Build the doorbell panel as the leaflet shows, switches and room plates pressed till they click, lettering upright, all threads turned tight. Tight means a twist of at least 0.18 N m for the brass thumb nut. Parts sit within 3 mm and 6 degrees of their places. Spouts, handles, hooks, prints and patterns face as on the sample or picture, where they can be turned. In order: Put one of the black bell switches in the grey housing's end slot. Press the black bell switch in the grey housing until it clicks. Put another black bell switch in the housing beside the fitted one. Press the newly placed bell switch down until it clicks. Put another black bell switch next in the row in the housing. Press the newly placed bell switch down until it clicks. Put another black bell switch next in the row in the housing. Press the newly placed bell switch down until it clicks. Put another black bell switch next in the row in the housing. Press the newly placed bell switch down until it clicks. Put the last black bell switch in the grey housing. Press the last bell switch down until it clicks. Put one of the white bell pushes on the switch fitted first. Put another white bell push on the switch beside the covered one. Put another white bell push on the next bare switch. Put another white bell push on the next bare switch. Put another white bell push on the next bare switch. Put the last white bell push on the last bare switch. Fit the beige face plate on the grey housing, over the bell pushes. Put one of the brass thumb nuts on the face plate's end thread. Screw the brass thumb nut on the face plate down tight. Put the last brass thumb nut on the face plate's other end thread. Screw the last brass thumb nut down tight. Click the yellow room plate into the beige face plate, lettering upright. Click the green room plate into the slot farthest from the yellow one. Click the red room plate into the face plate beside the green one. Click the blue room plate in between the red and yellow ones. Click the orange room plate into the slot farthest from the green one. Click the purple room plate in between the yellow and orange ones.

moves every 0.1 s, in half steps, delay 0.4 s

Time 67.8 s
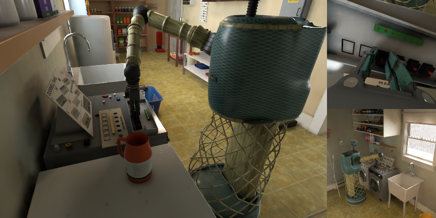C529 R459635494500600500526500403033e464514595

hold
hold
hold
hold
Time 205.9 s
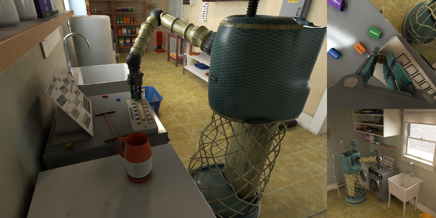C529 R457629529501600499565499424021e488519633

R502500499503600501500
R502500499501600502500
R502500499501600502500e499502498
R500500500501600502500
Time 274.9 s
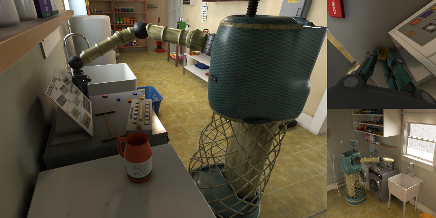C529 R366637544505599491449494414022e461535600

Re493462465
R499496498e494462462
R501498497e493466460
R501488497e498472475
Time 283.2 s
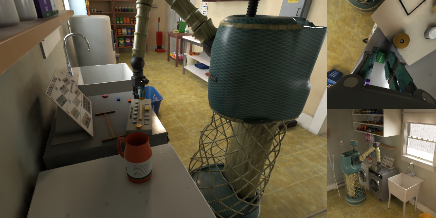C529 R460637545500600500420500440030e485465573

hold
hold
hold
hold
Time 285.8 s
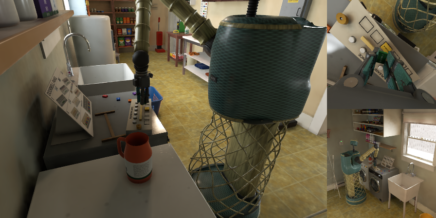C529 R472618494500600501565500424023e482469573

R519508412500436500500e473526429
R519516418498446501500e476524428
R514528447497464499500
R506534479497482499500
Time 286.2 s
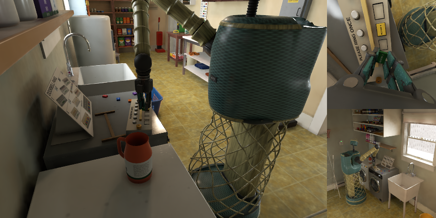C529 R476618477500600500596500470023e475475563

R501526496
R500514500
hold
hold
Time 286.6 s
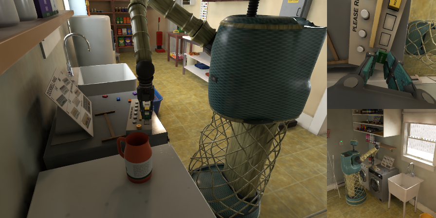C529 R479623463500600500600500505023e469481548

hold
hold
hold
hold
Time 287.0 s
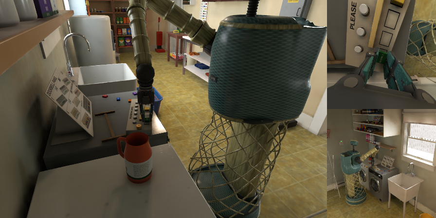C529 R479625462500600500600500506023e467483546

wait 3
R500506500500498500500
R498512501
R498514501500498500500
R500512500
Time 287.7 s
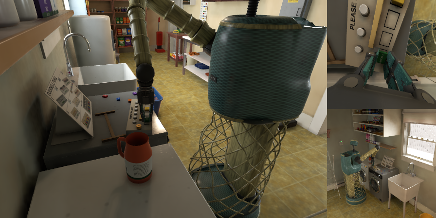C529 R479625463501600500600500506023e467483546

R502514499
R502520499
R500528500
R500532500502500499500
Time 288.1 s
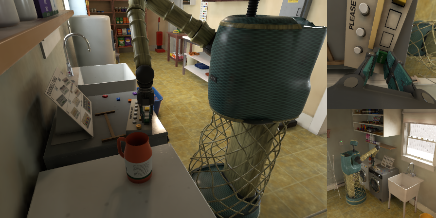C529 R479628463501600500600499507023e466485545

R500522500
R500510500
R500508500
hold
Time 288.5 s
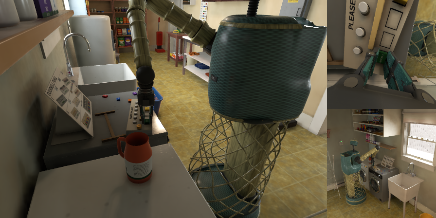C529 R479628463500600499600500508023e466485545

hold
R500504500502500499510
R500500500502500499507
R498484501
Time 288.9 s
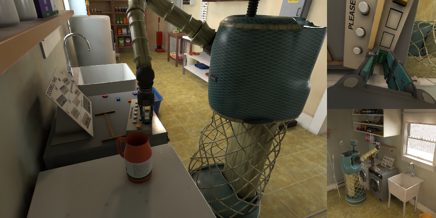C529 R479628463500600499600500508023e466485545

R495466504501502502500
R476462529500510500500
R454468557500518500500
R433482579500530500500
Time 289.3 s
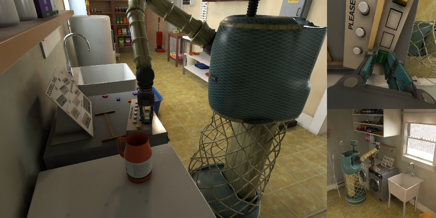C529 R479628463501600500600499508030e467485546

R424494590500540500500
R420498591502546499500e519500582
R420500591503552501500
R424500590503556501500
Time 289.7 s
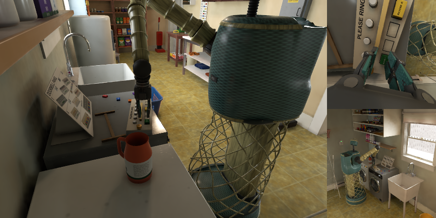C529 R474621469500600500600500500030e469482556

R422500591501560502500
R423500593501564502500
R423498593503566501500
R422498591503566501500
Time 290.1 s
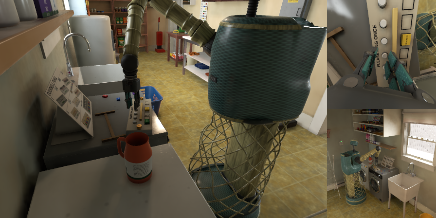C529 R457621488501600500594499467030e473482575

R422498589501566502500
R422500591501566502500e514502531
R422500591503564501500
R424498588503560501500
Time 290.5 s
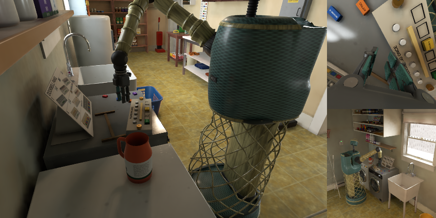C529 R440621509501600499568499427030e477484590

R424498588501556502500
R424498590501550502500
R424502590503546501500
R433516577503538501500
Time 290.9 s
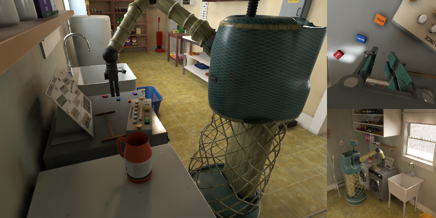C529 R421621531501600499519499402030e481486600

R445530562503528501500
R466538538503516501500
R486538515501508502500
R498528501501504502500e488508489
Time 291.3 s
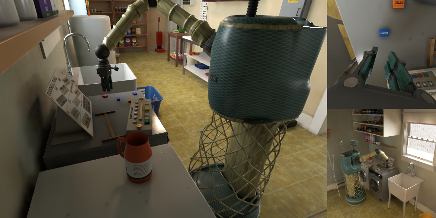C529 R406621548501600499486499401030e481490605

R501514497e492500490
R501504497
hold
hold
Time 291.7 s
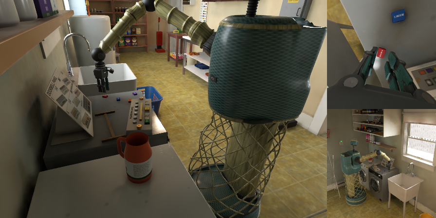C529 R398628558501600499471500404030e478496605

hold
hold
R501498497
hold
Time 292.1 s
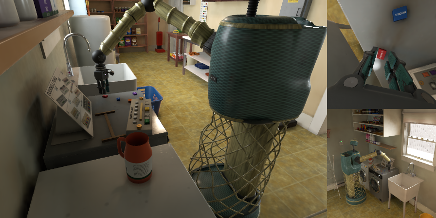C529 R398631558500600500470500404030e477496604

hold
R501508497
R501518497
R499524498
R500526500
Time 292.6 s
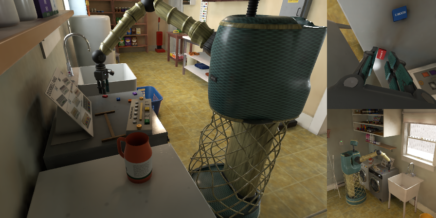C529 R398631558500600500471500404030e477496604

R500520500
R500512500
hold
hold
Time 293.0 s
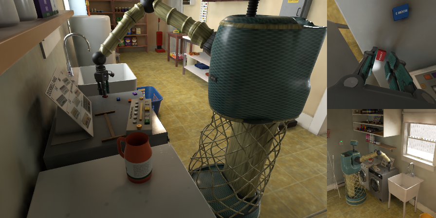C529 R397635558500600500471500404030e475499603

hold
R502500499500502500470
hold
R501498497500500500500
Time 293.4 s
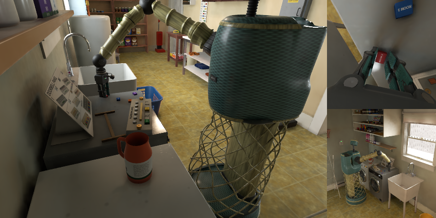C529 R397637558500600500471500404030e474500603

hold
hold
hold
R502490499
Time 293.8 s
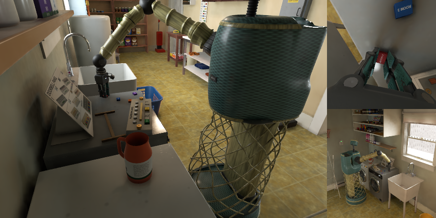C529 R397637558500600500470500405023e474500603

R502474499
R508452491500498500500
R518430479500492500500
R538426460500484500500
R558440439502472499500e527450493
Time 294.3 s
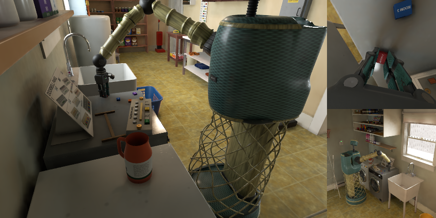C529 R398636558500600500470500405023e474499603

R570462424502460499500e518458484
R578480416499452498500e511472484
R580492415499446498500
R582498416499442498500
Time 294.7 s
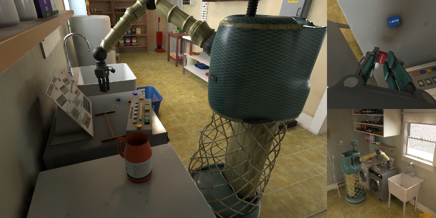C529 R404622552500600500479499402023e481489604

R581500414499438498500
R581502414499434498500
R581500413499430498500
R580500415499430498500
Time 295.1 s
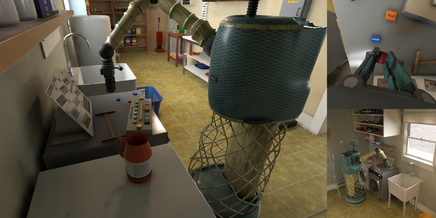C529 R418618536499600500511500401023e483484601

R581502414499432498500
R581502414499434496500
R581500413499436498500
R581500413499438498500
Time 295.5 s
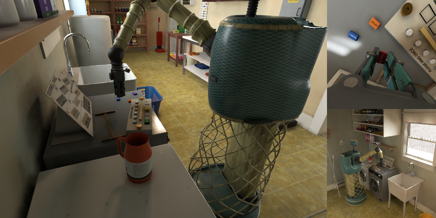C529 R438618515499600501563501422023e480481593

R581500414499442498500
R581500413497448499500e481492424
R576506418497456499500
R569512427499466498500
